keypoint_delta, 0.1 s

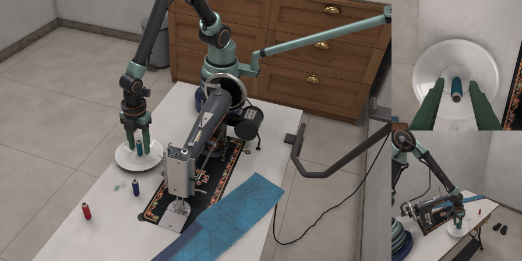R -164 750 780, 0 100 0, 93 0 -38, 40. Camera 789, 1 66 75, 100 -1 0

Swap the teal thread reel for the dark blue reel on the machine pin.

R500500500495501502505501498
